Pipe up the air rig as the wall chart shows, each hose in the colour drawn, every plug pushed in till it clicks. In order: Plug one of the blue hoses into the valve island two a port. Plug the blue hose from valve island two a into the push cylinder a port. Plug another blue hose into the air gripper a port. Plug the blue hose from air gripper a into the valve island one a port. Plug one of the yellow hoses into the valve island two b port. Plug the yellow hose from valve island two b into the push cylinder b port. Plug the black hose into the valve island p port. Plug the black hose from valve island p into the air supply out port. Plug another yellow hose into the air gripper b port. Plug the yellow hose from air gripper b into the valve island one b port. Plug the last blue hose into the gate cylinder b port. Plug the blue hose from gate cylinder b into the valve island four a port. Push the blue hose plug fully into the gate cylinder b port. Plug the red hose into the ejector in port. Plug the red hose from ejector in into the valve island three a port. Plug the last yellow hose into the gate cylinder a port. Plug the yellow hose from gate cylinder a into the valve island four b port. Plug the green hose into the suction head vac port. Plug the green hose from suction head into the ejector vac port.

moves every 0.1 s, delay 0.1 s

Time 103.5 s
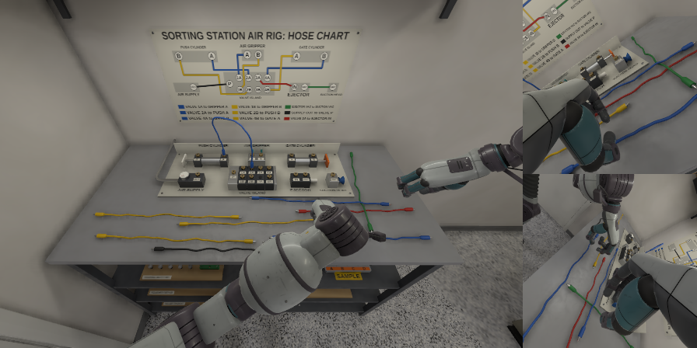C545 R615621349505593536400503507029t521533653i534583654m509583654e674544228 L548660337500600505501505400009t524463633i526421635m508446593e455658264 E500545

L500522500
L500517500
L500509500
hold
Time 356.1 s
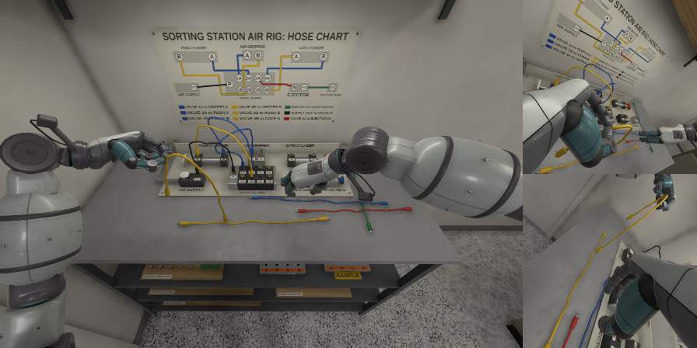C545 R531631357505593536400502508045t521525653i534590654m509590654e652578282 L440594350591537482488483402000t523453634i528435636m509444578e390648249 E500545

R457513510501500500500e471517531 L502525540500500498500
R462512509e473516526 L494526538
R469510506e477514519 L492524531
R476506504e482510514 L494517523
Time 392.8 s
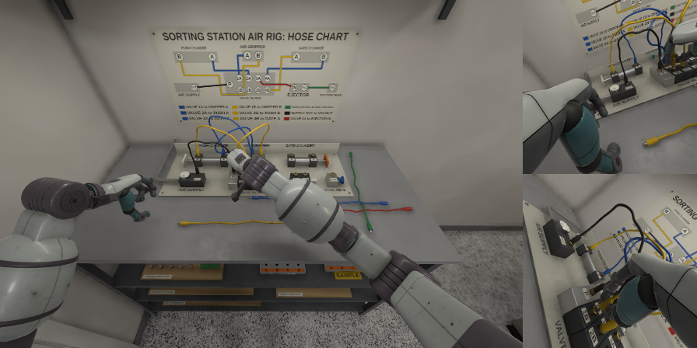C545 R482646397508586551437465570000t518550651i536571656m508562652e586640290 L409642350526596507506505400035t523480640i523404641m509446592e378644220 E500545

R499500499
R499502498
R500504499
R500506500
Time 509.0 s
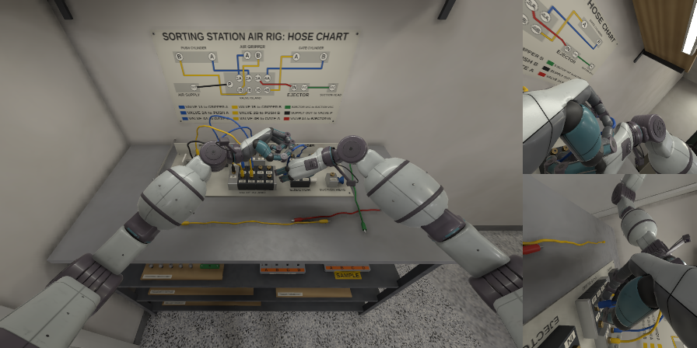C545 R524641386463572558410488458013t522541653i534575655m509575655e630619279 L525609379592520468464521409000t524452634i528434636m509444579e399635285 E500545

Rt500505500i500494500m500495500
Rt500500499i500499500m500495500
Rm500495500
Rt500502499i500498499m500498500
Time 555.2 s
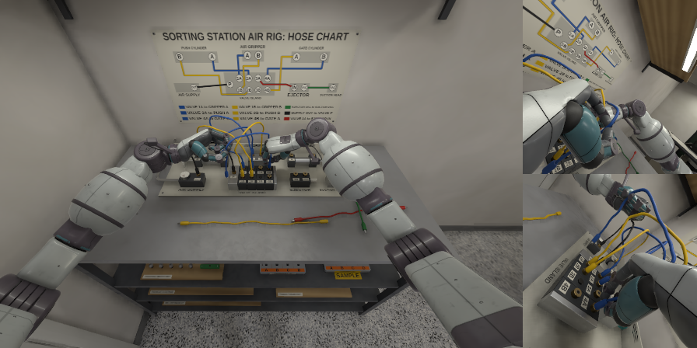C545 R510647413475591533404473504000t520551652i536571655m508558652e595628300 L474612382592521468464520409000t524455633i528434635m509444578e374627272 E500545

hold
R501503501t505529487
R501500501t504520492i495486495m500496497
R501499501t502501499i497499498m501511501
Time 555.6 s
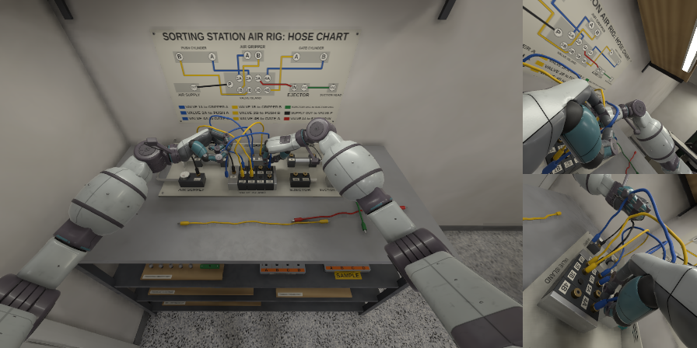C545 R510647413476591533404473504000t520551652i536571655m508558652e595628300 L474612382592521468464520409000t524455633i528434635m509444578e374627271 E500545

Rt501485502i499509500m501518502
Rt501482502i500510499m501523503
Rt501481501i500510499m501520501
Rt500492500i499505499m500514500
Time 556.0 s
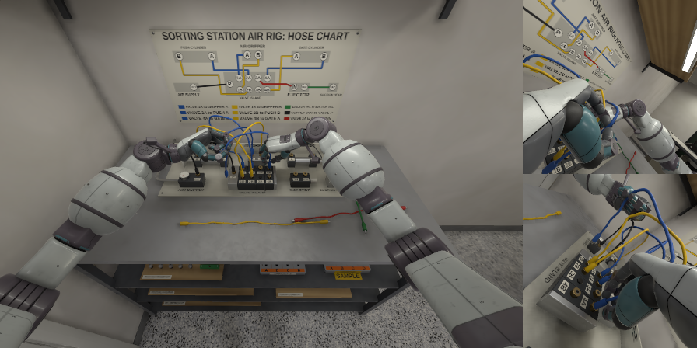C545 R510647412476591533404474504016t521540653i535579655m509575654e596627299 L474612382592521468464520409000t524455633i528434635m509444578e374626271 E500545

Rt500499500i499501500m500509500
Rm500504500
R500499499m500501500
R499487496m500498500
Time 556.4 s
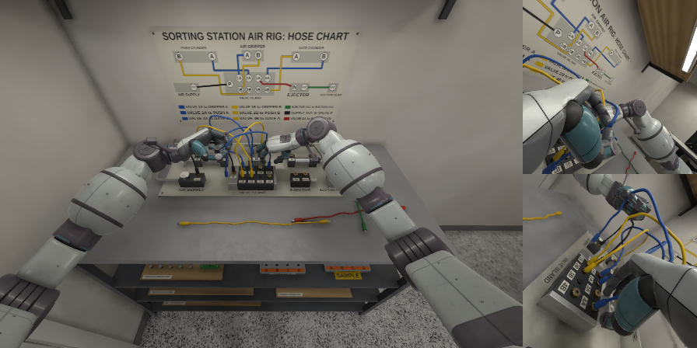C545 R510647413476591533404474504033t521533653i534583654m509590654e596627300 L474612382592521468464520409000t524455633i528434635m509444578e374626271 E500545

R497473491m500497500
R493467478500499500500m500496500
R490471465m500496500
R493479457501498500500m500496500
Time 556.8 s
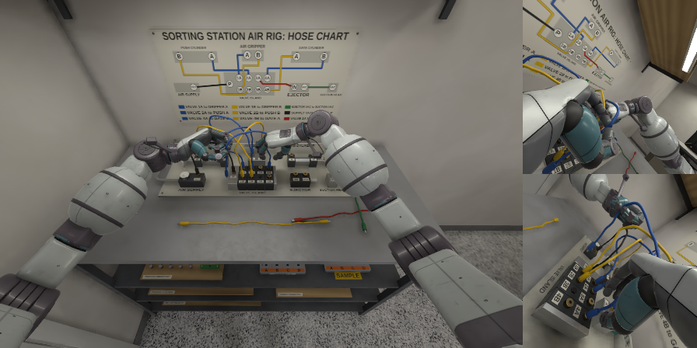C545 R508637408476591533404474503031t521533653i534583655m509587654e598626299 L474612382592521468464521409000t524455633i528434635m509444578e374626271 E500545

R497485457502496500500
R501492467506492499500
R503497478510489497500
R504499484512487496500
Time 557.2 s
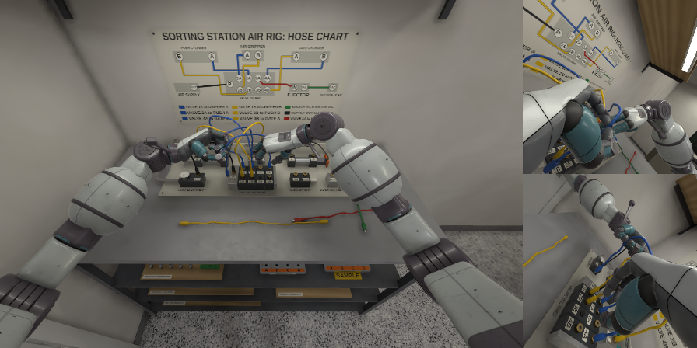C545 R507630392475590536403475497029t521533653i534583655m509583654e605628293 L474612382592521468464521409000t524455633i528434635m509444578e374627271 E500545

R503499484513486496500
R502498484513486496500
R500497484513487496500
R494497484512488496500
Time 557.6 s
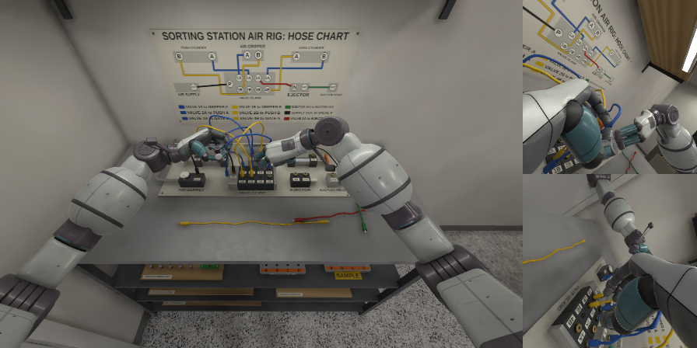C545 R508629386472583548405483475029t521533653i534583655m509583654e611628289 L474612382592521468464520409000t524455633i528434635m509444578e374627271 E500545

R487497485510489497500
R475496487505493498500
R465495490
R464495493500500500500
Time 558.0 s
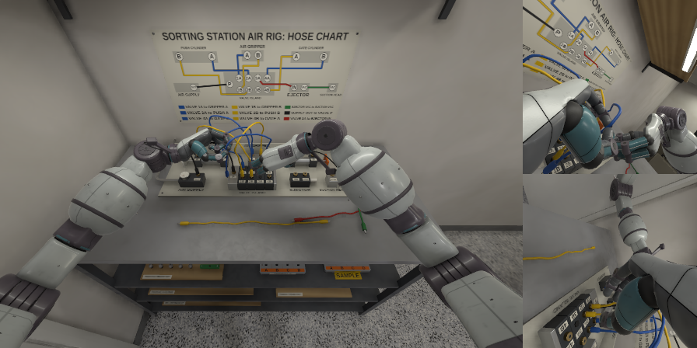C545 R502627380468577555409492459029t521533653i534583655m509583654e611628288 L474612382592521468464520409000t524455633i528434635m509444578e374627271 E500545

R471496496
R485498498
hold
R501500500
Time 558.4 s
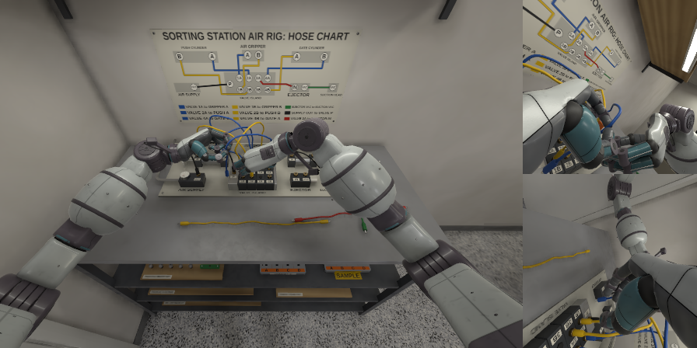C545 R491625378469577555409492459029t521533653i534583655m509583654e605629292 L474612382592521468464520409000t524455633i528434635m509444578e375627271 E500545

hold
hold
hold
hold
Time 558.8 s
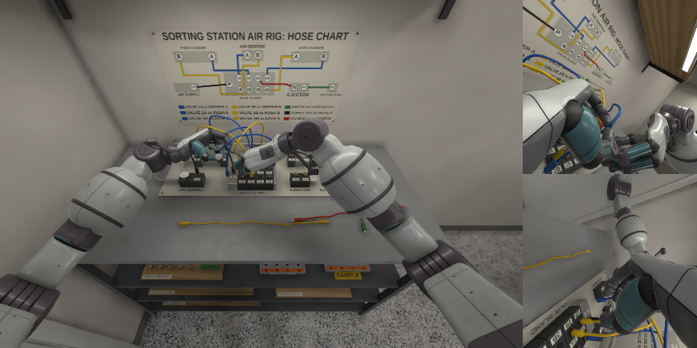C545 R491625378468577555409492459029t521533653i534583655m509583654e604629292 L474612382592521468464520409000t524455633i528434635m509444578e374627271 E500545

hold
hold
hold
hold
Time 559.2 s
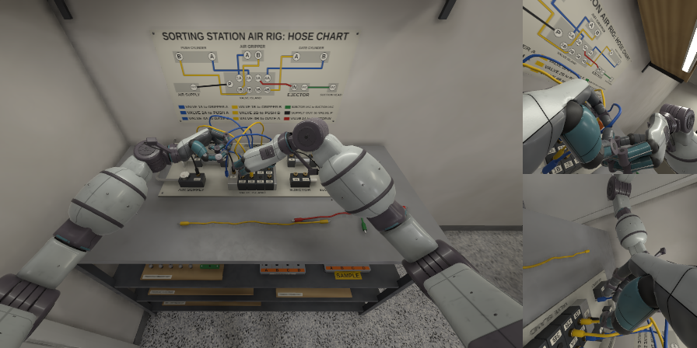C545 R491625378468577555409492459029t521533653i534583655m509583654e604629292 L474612382592521468464520409000t524455633i528434635m509444578e374627271 E500545

hold
hold
hold
R498501500t500499500i500501500m500501500
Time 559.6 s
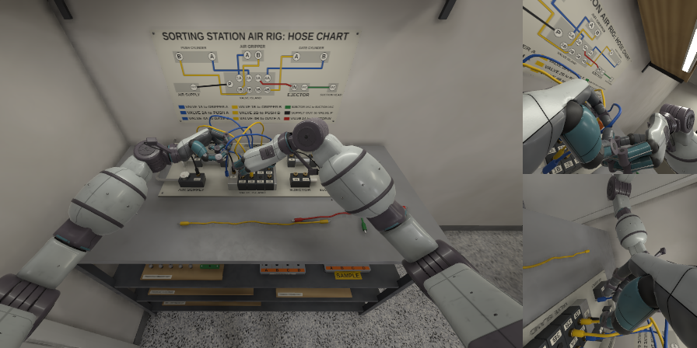C545 R491625378468577555409492459029t521533653i534583655m509583654e604629292 L474612382592521468464520409000t524455633i528434635m509444578e374627271 E500545

R489505498501500501500t500497500i500503500m500503500
R478509496502500503500
R468513495503499504500
R464515497503499504500
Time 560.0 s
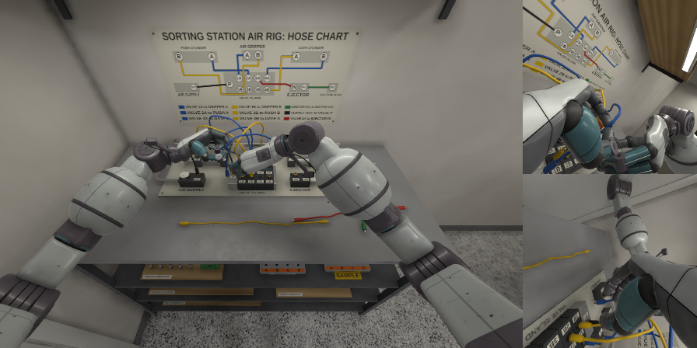C545 R486627377467576556409491459034t521531653i534585655m509585654e602631292 L474612382592521468464520409000t524455633i528434635m509444578e374627271 E500545

R467517505503500504500
R472520514502500503500
R481519521
R488516524501500501500
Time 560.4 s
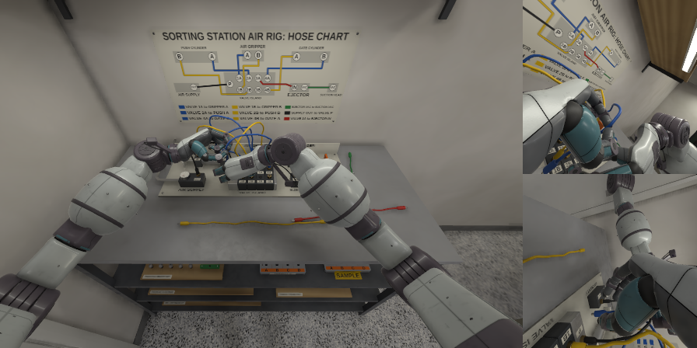C545 R473634379463572558410488458035t521530653i534586655m509586654e593636292 L474612382592521468464520409000t524455633i528434635m509444578e374627271 E500545

R493512521
R495509515
R498504508
hold
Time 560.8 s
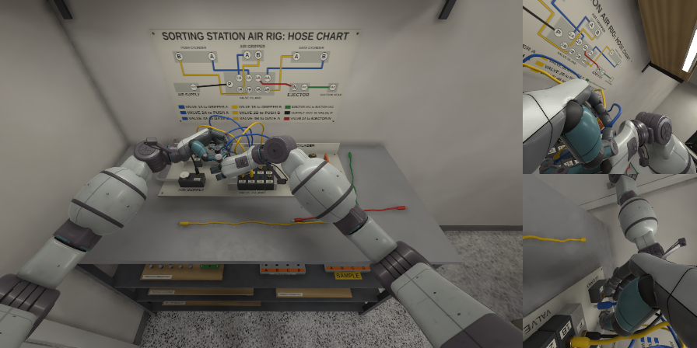C545 R469640388462572559410487458035t521530653i534586655m509586654e587636294 L474612382592521468464520409000t524455633i528434635m509444578e374627271 E500545

hold
hold
hold
Rt500503500i500498500m500499500
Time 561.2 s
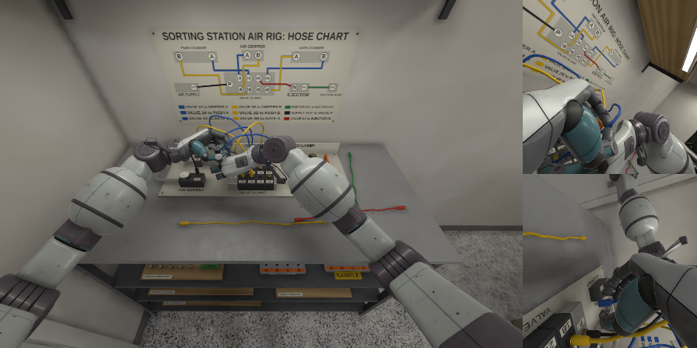C545 R469640388462571559410487458035t521530653i534586655m509586654e587636295 L474612382592521468464520409000t524455633i528434635m509444578e374627271 E500545

R499500501501500499500t500506500i500495500m500496500
hold
Rt500505500i500495500m500496500
Rt500504500i500495500m500496500
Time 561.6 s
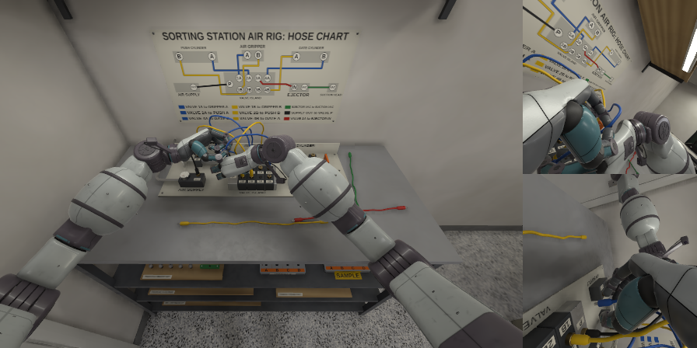C545 R469640389463571560410488458027t521535653i534582655m509583654e586635295 L474612382592521468464520409000t524455633i528434635m509444578e374627271 E500545

Rt500504500i500495500m500496500
Rt500504500i500495500m500496500
Rt500504500i500495500m500496500
Rt500504500i500495500m500496500
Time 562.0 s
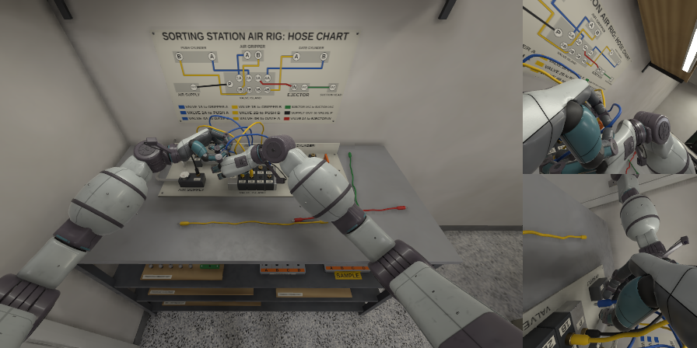C545 R469640389463571560410488458017t521540653i534576655m509578654e586635295 L474612382592521468464520409000t524455633i528434635m509444578e374627271 E500545

Rt500505500i500495500m500496500
Rt500505500i500494500m500495500
Rt500500499i499499500
Rt500499499m500495500
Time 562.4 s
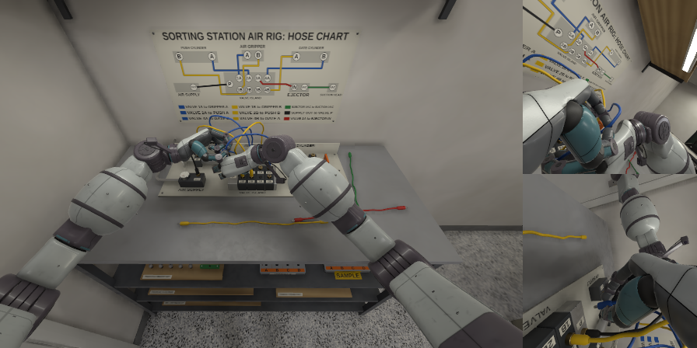C545 R469640389463571560410488458008t521543654i535571655m509573654e586635295 L474612382592521468464520409000t524455633i528434635m509444578e374627271 E500545

Rm500495500
Rm500495500
Ri500498499m500501500
Rt501509498i499494498m499498498
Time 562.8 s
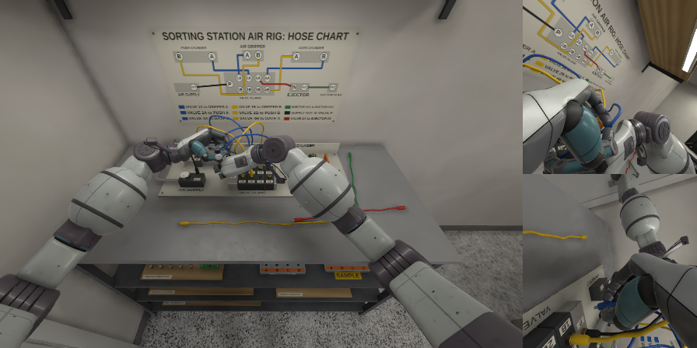C545 R469640389463571560410488458007t521542653i533572655m509567654e586635295 L474612382592521468464520409000t524455633i528434635m509444578e374627271 E500545

Rt502518494i499490496m499494496
Rt503523492i498488496m499491495
hold
Rm500496498
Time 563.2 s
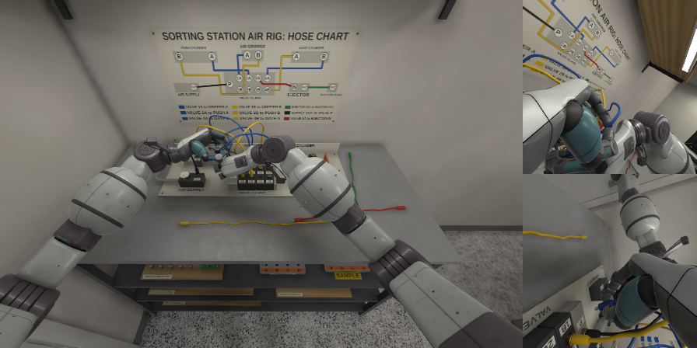C545 R469640389463571560410488458000t519547652i534571655m508563651e586635295 L474612382592521468464520409000t524455633i528434635m509444578e374627271 E500545

Ri497487495
Rt505518493i497486495m500496498
hold
hold
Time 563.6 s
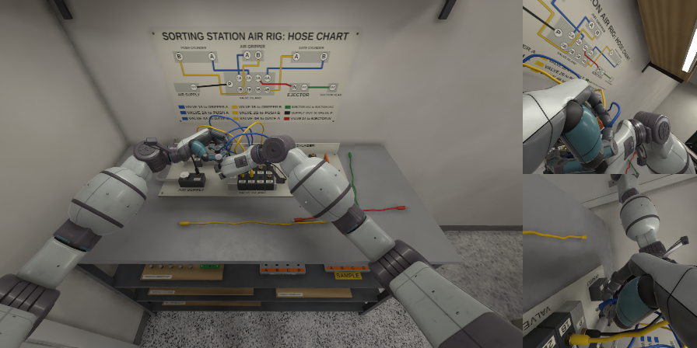C545 R469640389463571560410488458000t519548651i535571655m509562651e586635295 L474612382592521468464520409000t524455633i528434635m509444578e374627271 E500545

Rt504512496i497489496m500498500 Le505505499
Rt504512497 Le513513498
Le521520497
Le525522497
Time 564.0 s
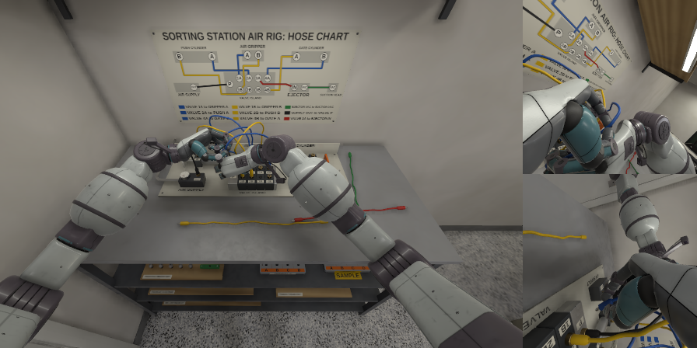C545 R469640389463571560410488458000t519547652i535571655m509562652e587635295 L474612382592521468464520409000t524455633i528434635m509444578e377629271 E500545

Le527522497
L500499500e528521498
Le523516499
hold
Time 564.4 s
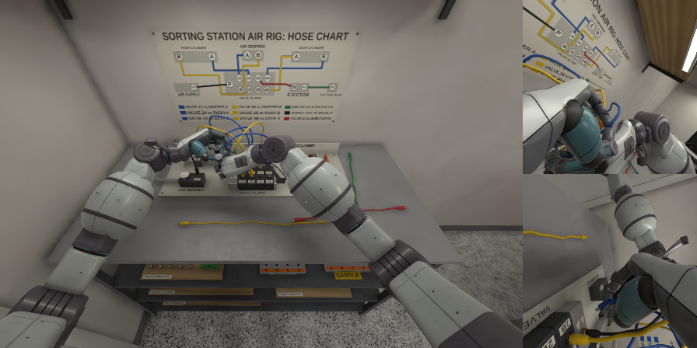C545 R469640389463571560410488458000t519547652i534571655m509562652e586635295 L474612382593521468464520409000t524455633i528434635m509444578e387638269 E500545

hold
hold
Lt503477487
Lt502484492i503514491m500501502
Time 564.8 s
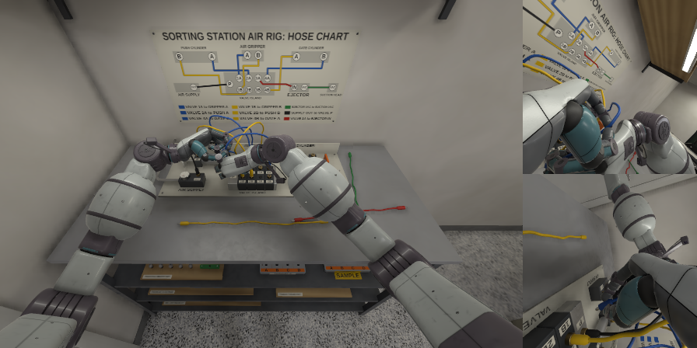C545 R469640389463571560410488458000t519547652i534571655m509562652e586635295 L474612382592521468464520409000t524455633i528434635m509444578e390640269 E500545

L500500501t500503502i499493502m500502508
Lt499519506i496474506m500501509
Lt498521505i495469506m500500508
Lt499521504i496474504m500499508
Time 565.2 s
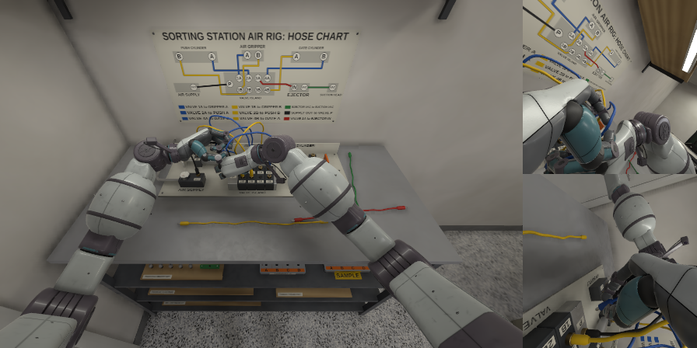C545 R469640389463571560410488458000t519547652i534571655m509562652e586635295 L474612382592521468464520409012t524465637i525419640m509446586e390640270 E500545

Lt499511502i499490501m500500506
Lt498507502i500499500
Lt497504501m500500501
L499500500
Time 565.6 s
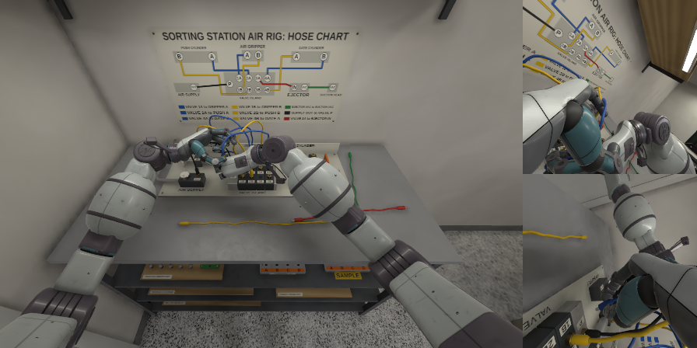C545 R469640389463571560410488458000t519547652i534571655m509562652e586635295 L474612382592521468464520409036t523480640i523403642m509446593e390640270 E500545

Rt504516495i497487496m499496499
R500499500500500500500t504518493i497486495m499495498 L499500500t500501500
Rt504514495i497488496m500497499 L498500500t501501499
Rt504516494i497486495m500496498 L492499500
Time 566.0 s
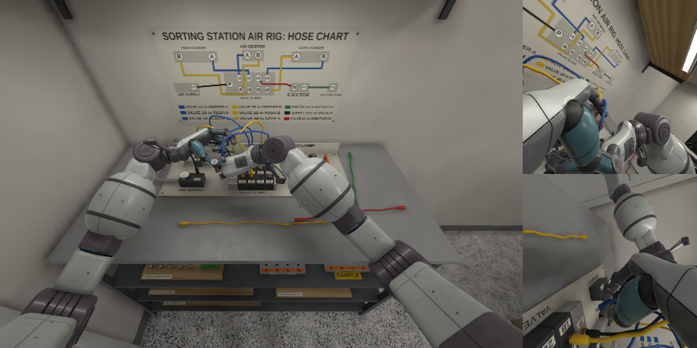C545 R468640389463571560410489458000t519548652i535571655m508561652e586636295 L473612382592521468464520409036t522481640i523403642m509446593e390640270 E500545

L485498500t500500499
L475497500t500499500
R500501499t504514496i497488496m500497499 L467497500
R505499491499504501500e503507490 L463498496500499502500
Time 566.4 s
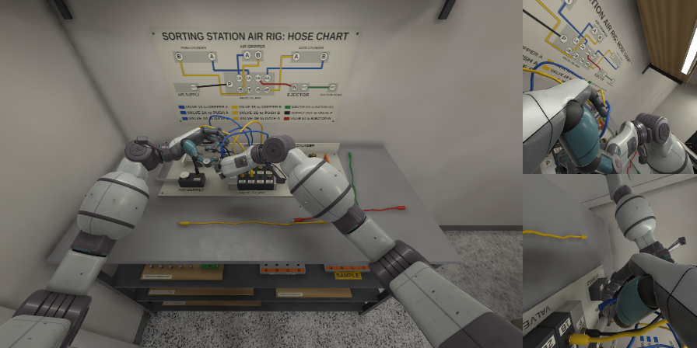C545 R469640389463571560410488458000t519548652i535570655m509561652e586635295 L466611382593521468464520409036t523481639i523403642m509446593e388639269 E500545

R511497480497509502500 L463501491500498504500t500499500
R517495470495513502500 L474502487500495508500
R521493465494515502500 L489502486499492512500
R527493466494517503500t504518494i497486496m499495498 L499503486499490516500
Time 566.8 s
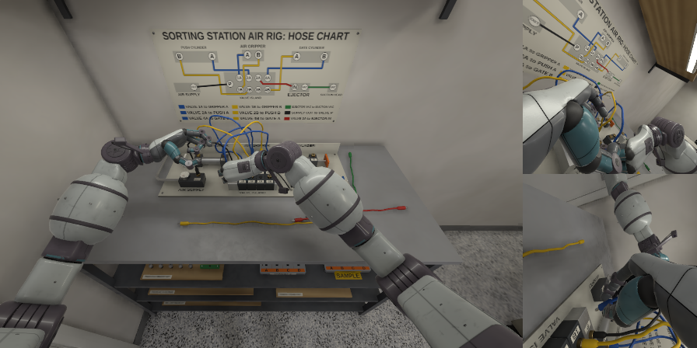C545 R474639380469573561406485471000t519547653i535571656m509561653e591640288 L453612378592528473468517407035t523480640i523403642m509446593e379635263 E500545

R533495471494517503500t504520493i496485495m499494497e517517461 L502505487499490517500
R540495482494517503500t505522492i496484494m499493496 L504506486499490516500
R543495492494517503500t505523492i495484494m499493496 L506507484499490516500
R548496499493517503500i496484494 L507508483499489517500
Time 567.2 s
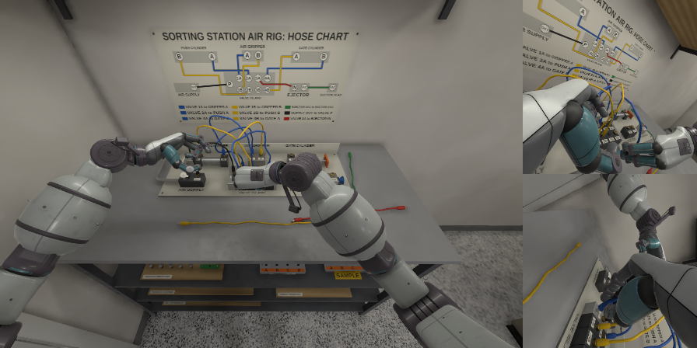C545 R489636370481578560402479496000t519548653i535569656m509561652e598646273 L454615374586549485478509403035t523480640i523404642m509446593e366628254 E500545

R551497501493517502500e518503476 L507508483499489517500
R554496502494517502500e517502476 L508508484499490516500
R553496502494517502500 L508509484499490516500
R553496502494517502500 L508509485499490517500
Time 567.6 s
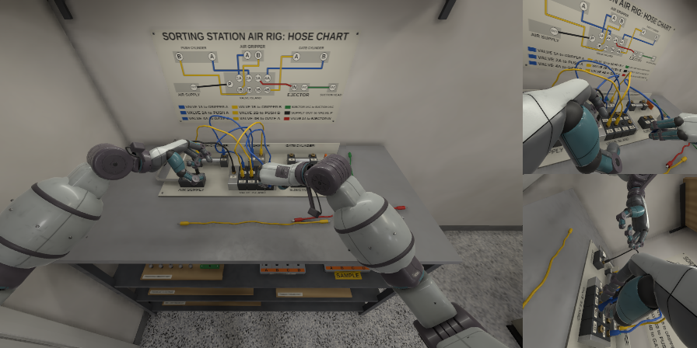C545 R511635370491583556406475522000t518548653i536570656m509561652e606647263 L456619367574567497492504400035t523480640i523404642m509446593e357619249 E500545

R553496503494517502500 L508509486499490517500
R552497504494517503500e512499483 L510513485499490517500
R550496507494518503500e507500487 L512517483499490517500
R546498515494516502500e504499497 L513523481499490517500
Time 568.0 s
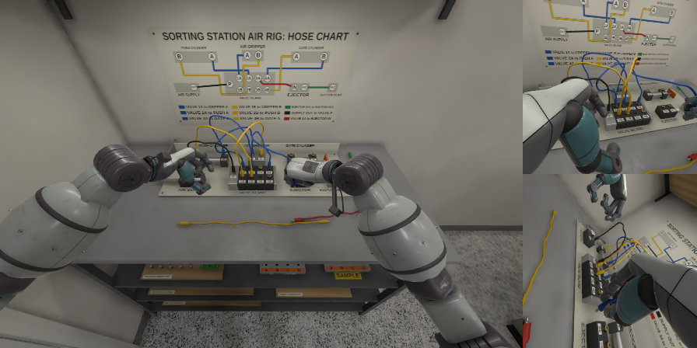C545 R533634371500587549415474546000t518548653i536570656m509561652e613646255 L459625361556583505506502400035t523480640i523404642m509446593e356618250 E500545

R542498526495514501500 L515527481499490517500
R537500537495512501500 L515530482498490516500
R532499545496511501500 L514527485498491515500
R529500548496511501500 L512522488498493512500
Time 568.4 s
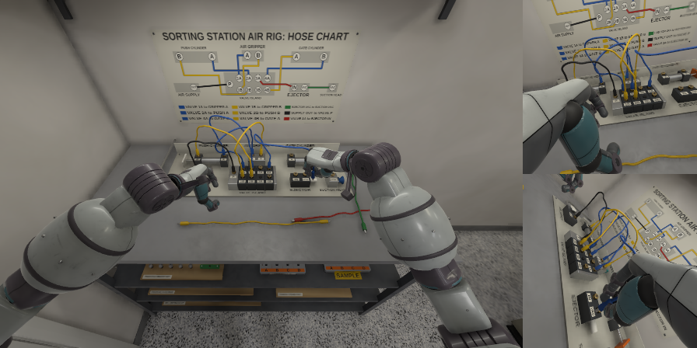C545 R550633382506591541426476563000t518548653i536570656m509561652e614644257 L464635354536593511521504402035t523480640i523404642m509446593e364626253 E500545

R527502549497511501500e487494531 L509518490499495510500
R521504550498509501500 L506511493499497507500
R514507551499506501500
R508510552500503500500 L500501500
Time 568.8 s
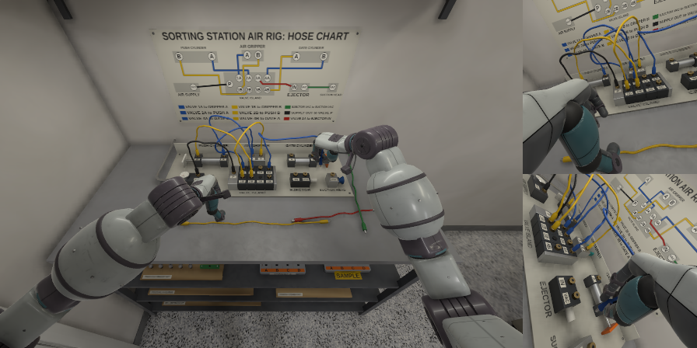C545 R560635402509593535436479574000t518548653i536570656m509561652e610641270 L467642350524596512527506404035t523480640i523404642m509446593e371632255 E500545

R502513551
R499514546
R499511540
R499509531
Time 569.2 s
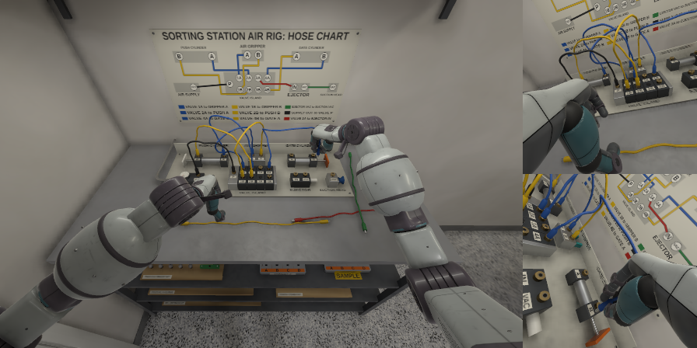C545 R562640422510593534437479575000t518548653i536570656m509561652e604636284 L466642350523597512527505404035t523480640i523404642m509446593e371632256 E500545

R499506523
R499504513
hold
hold
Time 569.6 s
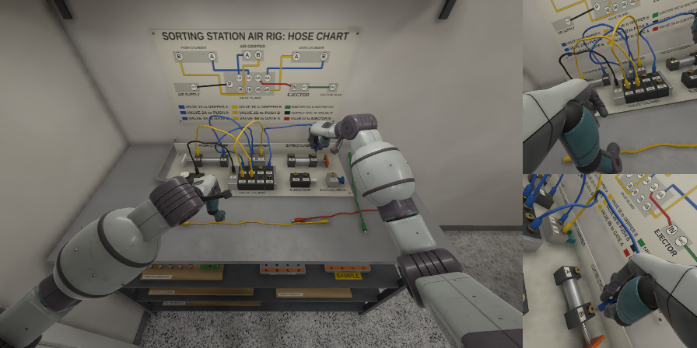C545 R561642431510593535437479575000t518548653i536570656m509561652e600633291 L467642350523597512526505404035t523480640i523404642m509446593e371632256 E500545

hold
hold
hold
hold
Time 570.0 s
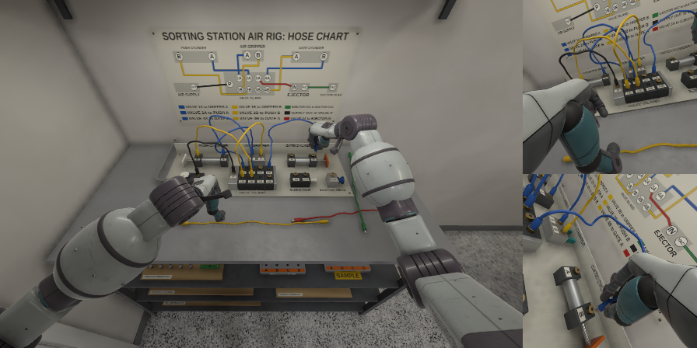C545 R561642431510593535437479574000t518548653i536569656m509561652e600633291 L466642350523597512526505404035t523480640i523404642m509446593e371632256 E500545

hold
hold
hold
hold
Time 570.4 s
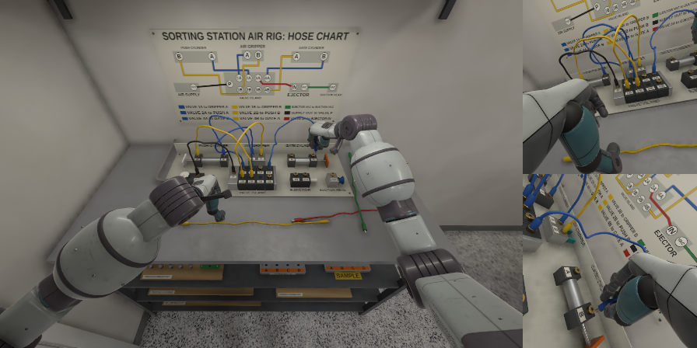C545 R561642431510593535437479574000t518548653i536569656m509561652e600633290 L466642350523597512526505404035t523480640i523404642m509446593e371632256 E500545

hold
hold
hold
hold
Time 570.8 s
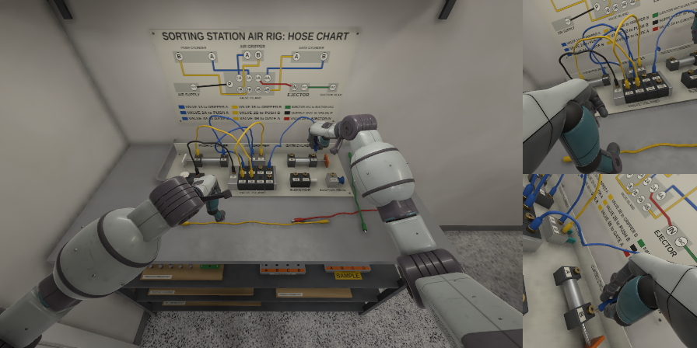C545 R561642430510593535437479574000t518548653i536569656m509561652e600633290 L466642350523597512526505404035t523480640i523404642m509446593e371632256 E500545

hold
hold
hold
hold
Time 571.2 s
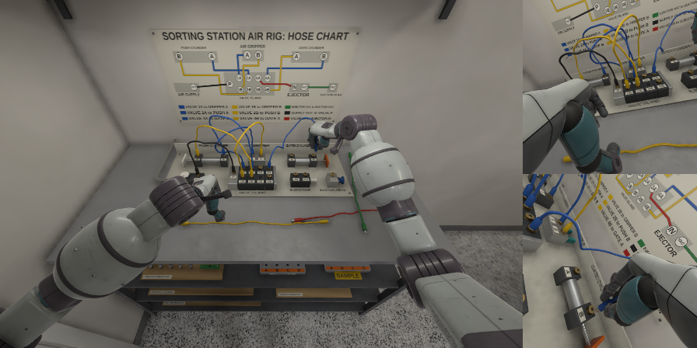C545 R561642431510593535437479574000t518548653i536569656m509561652e600633290 L466642350523597512526505404035t523480640i523404642m509446593e371632256 E500545

hold
hold
hold
hold
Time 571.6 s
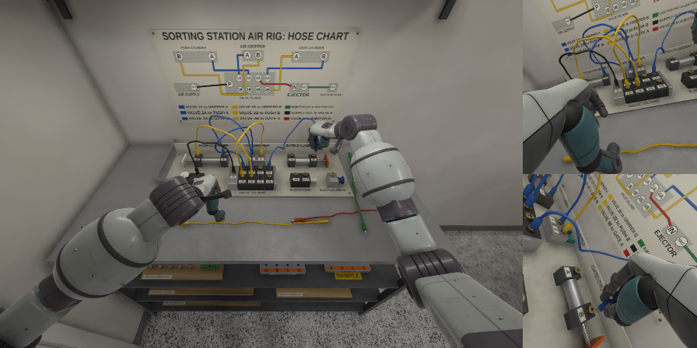C545 R561642431510593535437479574000t518548653i536569656m509561652e600633290 L466642350523597512526505404035t523480640i523404642m509446593e371632256 E500545

hold
hold
hold
hold
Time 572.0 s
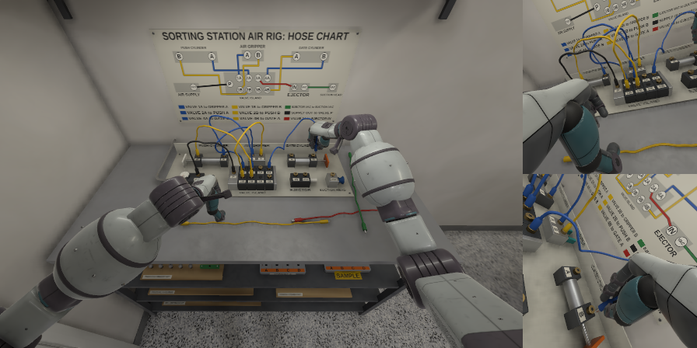C545 R561642431510593535437479574000t518548653i536569656m508561652e600633290 L466642350523597512526505404035t523480640i523404642m509446593e371632256 E500545

hold
hold
hold
hold
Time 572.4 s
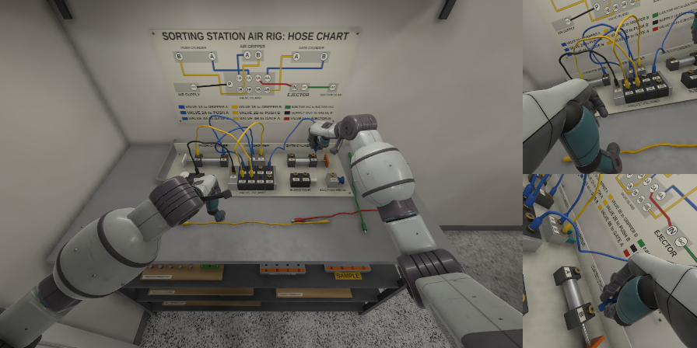C545 R561642430510593535437479574000t518548653i536569656m508561652e600633290 L466642350523597512526505404035t523480640i523404642m509446593e371632256 E500545

hold
hold
hold
hold
